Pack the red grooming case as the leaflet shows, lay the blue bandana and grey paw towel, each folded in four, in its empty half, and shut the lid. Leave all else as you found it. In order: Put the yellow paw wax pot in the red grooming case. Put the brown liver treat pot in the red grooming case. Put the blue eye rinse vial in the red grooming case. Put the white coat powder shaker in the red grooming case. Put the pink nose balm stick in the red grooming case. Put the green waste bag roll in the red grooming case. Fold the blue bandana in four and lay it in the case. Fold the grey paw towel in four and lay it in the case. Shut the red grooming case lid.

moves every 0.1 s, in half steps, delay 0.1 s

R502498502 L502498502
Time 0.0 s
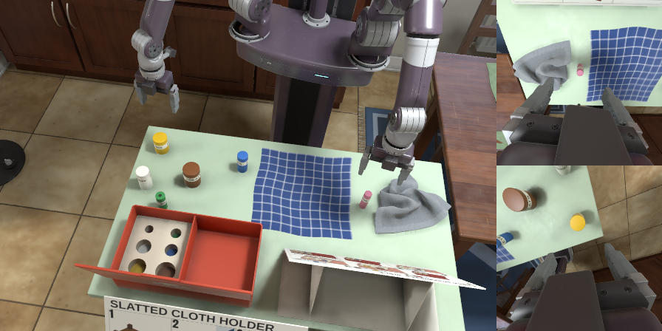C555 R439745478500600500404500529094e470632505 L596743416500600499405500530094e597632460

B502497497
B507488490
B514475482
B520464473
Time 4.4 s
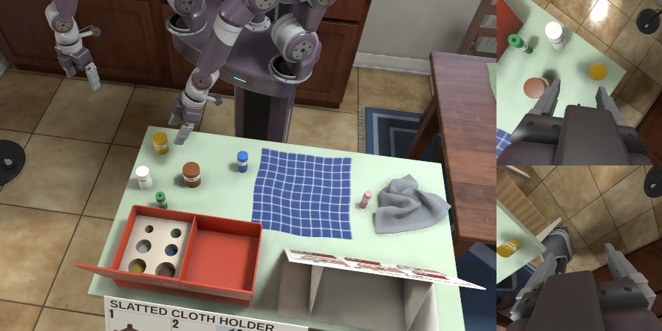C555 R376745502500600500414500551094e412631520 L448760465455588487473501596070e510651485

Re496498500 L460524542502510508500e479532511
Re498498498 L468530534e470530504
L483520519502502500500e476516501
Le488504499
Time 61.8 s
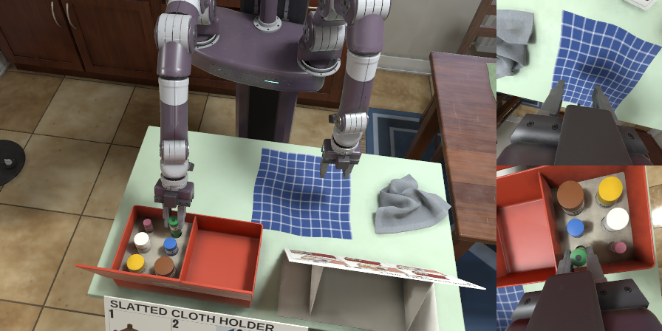C555 R456769389495590457401500513027e463663457 L568755425500600500400500501055e565633451

R500500502
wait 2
R500500502
R498502500
R498506500
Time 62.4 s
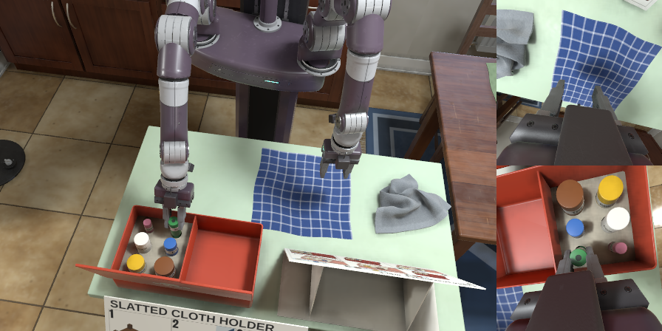C555 R457769389495590457401500513027e463664457 L568755425500600500400500501055e565633451

R500508502
R500508504
R500506502
R500504502
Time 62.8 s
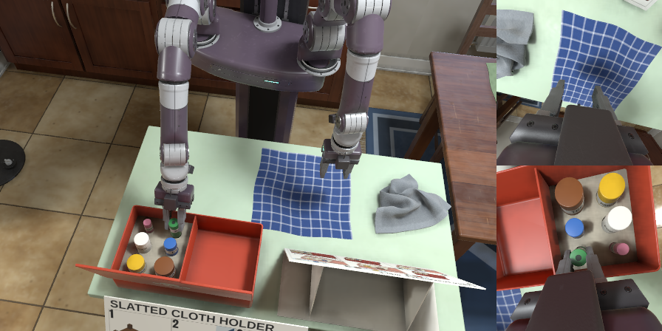C555 R456771388495590457401500513027e463665456 L568755424500600500400500501055e565633451

hold
hold
hold
R500502502
R500508502
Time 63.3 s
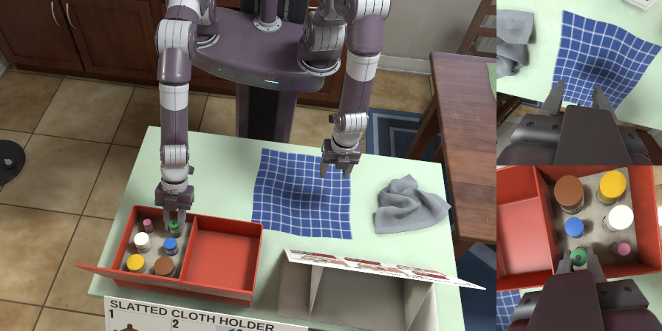C555 R456772388495590457401500513027e463666456 L568755425500600500400500501055e565633451

R500514504
R500518504
R500516502
R500512502
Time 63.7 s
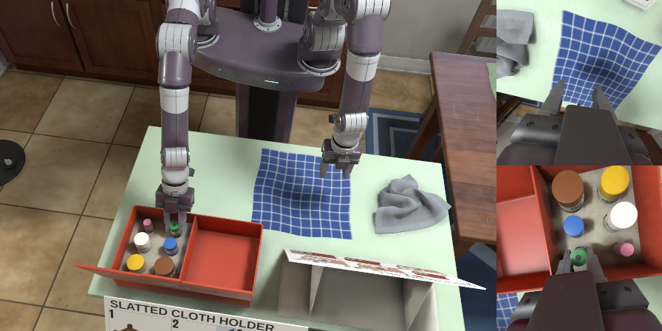C555 R457776388495590457401500513027e463669455 L568755424500600500400500501055e565633451

hold
hold
hold
R500498504498500500510
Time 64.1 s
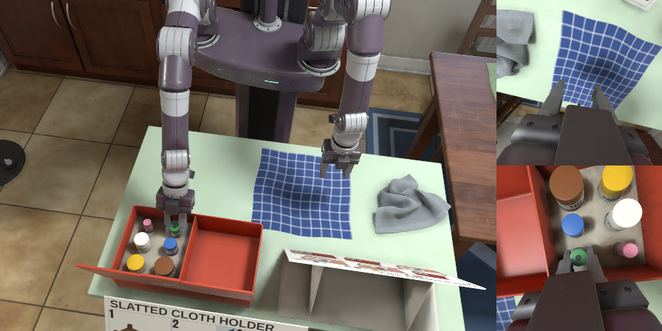C555 R457777388495590457401500513027e463670455 L568755424500600500400500501055e565633451

R500496504498500500508
R498494502500500500500
R500490502
R500470504
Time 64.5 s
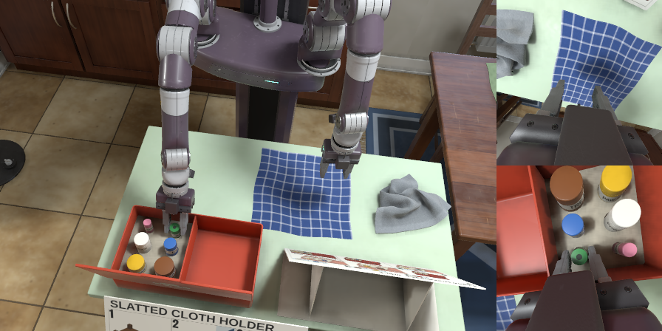C555 R456776388495590457401500513035e463669456 L568755425500600500400500501055e565633451

R502444506500498500500
R513428523506488502500
R526428541512476507506
R539450558517458513500
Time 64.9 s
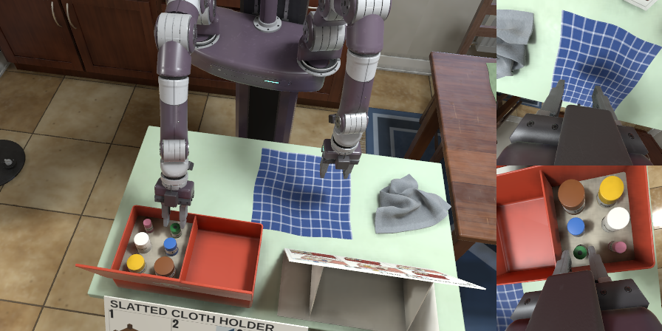C555 R458764391496591459400498506036e464655459 L568755424500600500400500501055e565633451

R546478572523444515504
R552494583525436515500
R552500585525436515504
R554502587525434513500
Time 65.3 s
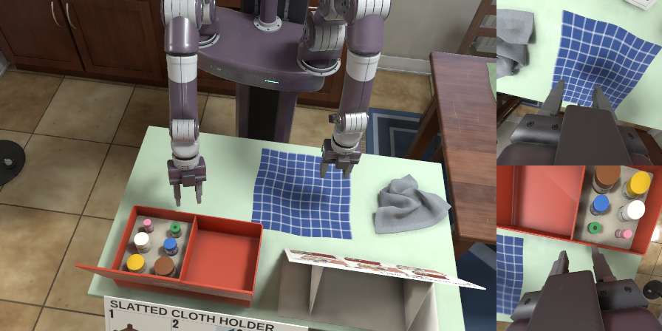C555 R469759407499596473407489464049e469648464 L568755424500600500400500501055e565633451

R552502585526434509504
R550502585526432507500
R548500581524434507500
R539500568520446505500
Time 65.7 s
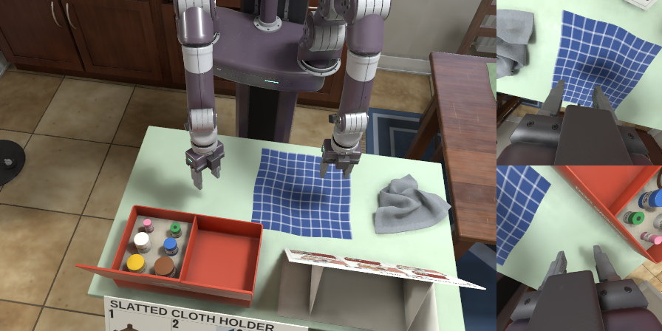C555 R480760425500600491437494423053e476644467 L568755425500600500400500501055e565633451

R528500549514460501500
R515500529508476500500
hold
hold
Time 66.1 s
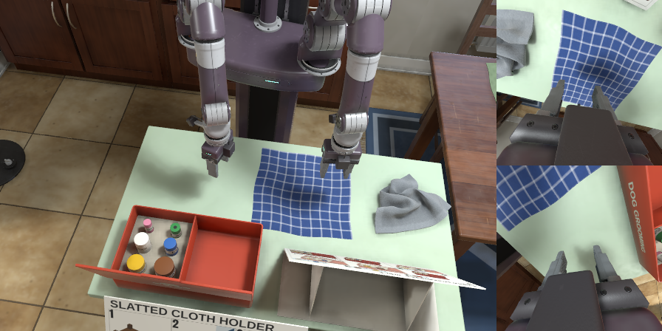C555 R485760433499600500459500409053e479643468 L568755425500600500400500501055e565633451

hold
R500498502
B500500501
B498501510
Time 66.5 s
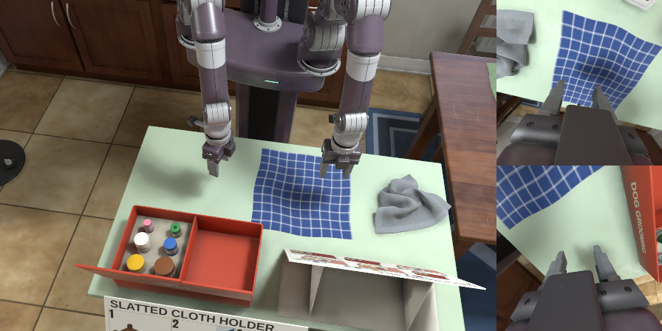C555 R486760433500600500459500409053e479643468 L568755425500600500400500501055e565633451

B494502526
B490503543
B488504555
B486504562
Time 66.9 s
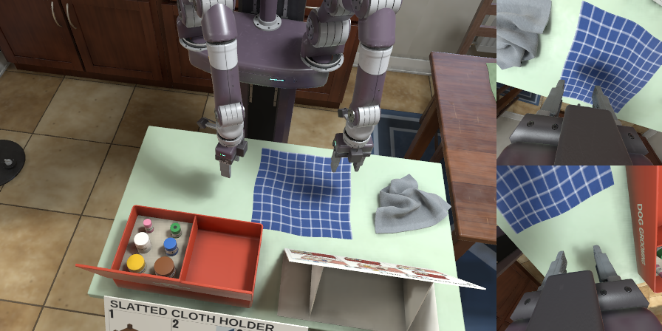C555 R499760434500600500470500405053e489643468 L582755435500600500401500489055e576633461

B486504560
B488504553
B492503538
B496501521
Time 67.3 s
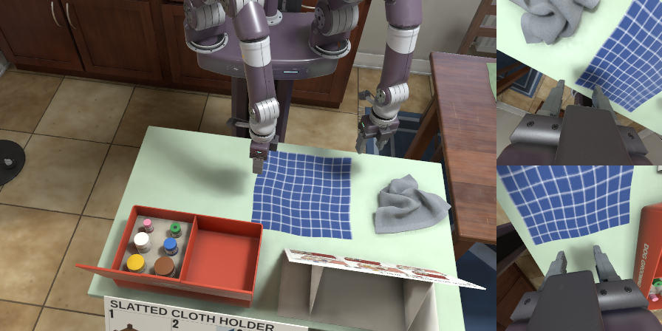C555 R518760437499600500485500401053e501644469 L599755451500600500404500473055e589633475

hold
hold
hold
hold
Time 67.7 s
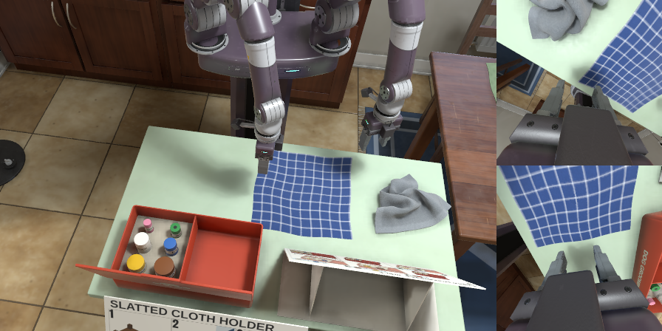C555 R518760437500600500486500401053e502644469 L600755452500600500404500472055e589633476

hold
hold
hold
hold
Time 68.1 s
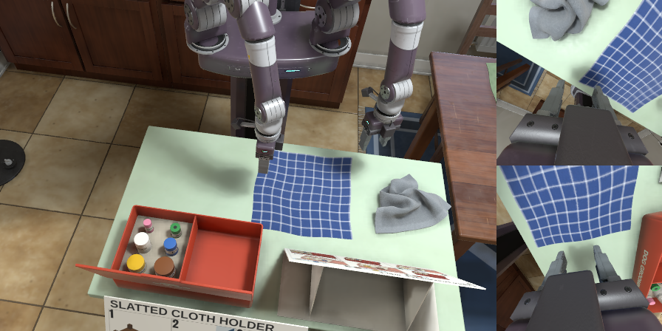C555 R519760437500600500486500401053e502643469 L600755452500600500404500472055e589633477

R498524502 L494500494500516500500
R500548502 L489504487500534500500
R500556500 L483508479500550500500
R500552500 L479510475500562500500
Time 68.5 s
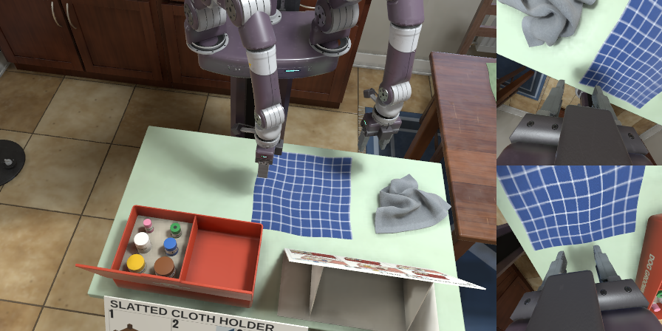C555 R519769437499600500486500401053e504650465 L598756449500600500400500495055e588635474

R498532502 L479510473500568500500
L479510473498570500500
R498498502 L479510475498568500500
L479510473500568500500
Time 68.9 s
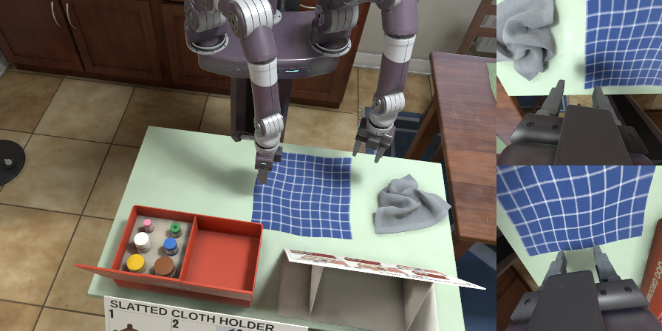C555 R519773437500600500487500401053e505653464 L594759443500600500411500546055e585638470

L479510471500568500500
L479510471500568500500
L479510473498566500500
L479510473498568502500
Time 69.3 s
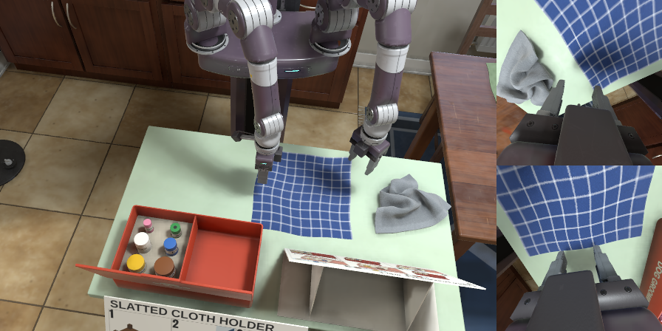C555 R519773436500600500486500401053e505653464 L590762436501600500446500584055e582641465

L479510473500568502500
L481512475500568500500
L483514479498568500500
L485520481498562500500
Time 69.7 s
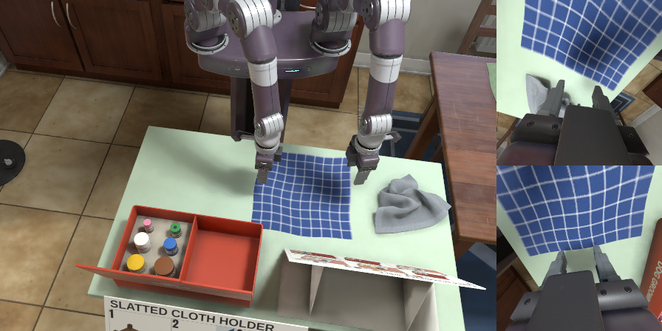C555 R519773437500600500487500401053e505653464 L586765431500600500489500599055e580644462

L487534485500540500500
L491544490500516500500
L494530496
L498508500
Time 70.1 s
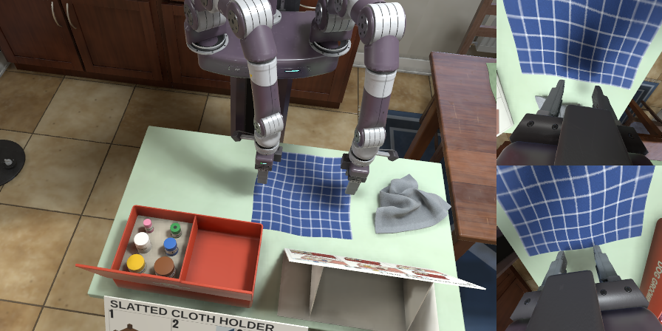C555 R519773436500600500486500401053e505653464 L584773427500600501514499599055e579652457

hold
hold
hold
hold
L498498500
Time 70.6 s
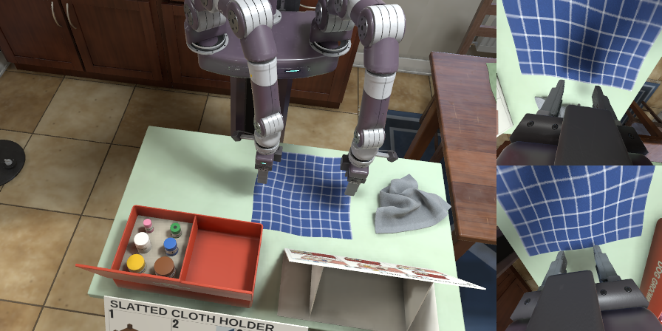C555 R519773437500600500486500401053e505653464 L584773428500600500514500599055e579652457

R498500500
L496498502
R498498502
hold
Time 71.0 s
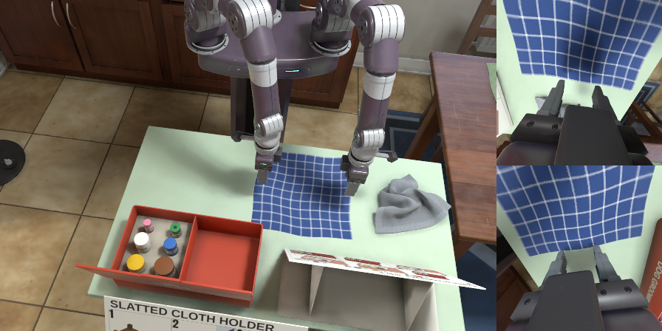C555 R519773436500600500486500401053e505653464 L583773427500600500514500599055e579652457

hold
R494518496500500500497 L498518498500500500496
R491540490 L498540494
R491556486 L499556490
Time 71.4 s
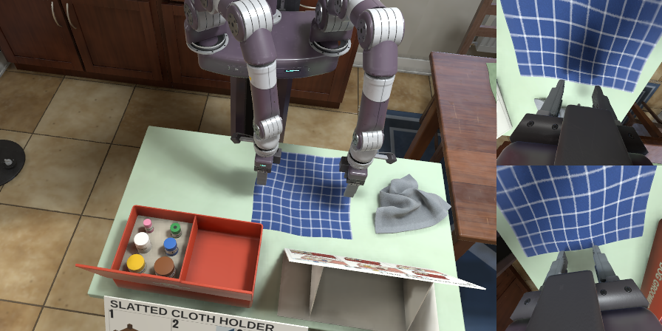C555 R518778435500600500487500401050e505657461 L583778427500600500514499599051e579657455

R491560488 L496560492
R492550494 L496552496
R496534498 L498534500
R498520502 L500518504
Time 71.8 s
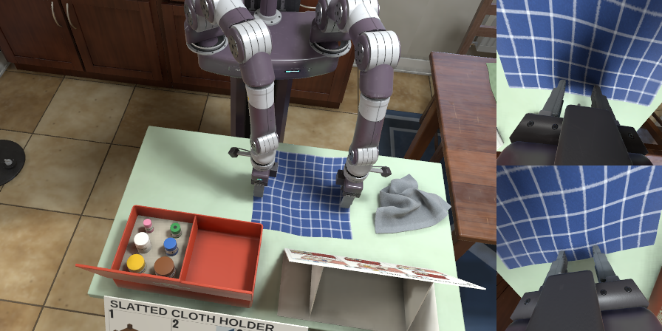C555 R517788433500600500486500401050e506667457 L583789425500600501514499599051e579667451

R498512504 L500510504
hold
hold
R498510504500500500490 L500508504502500500490
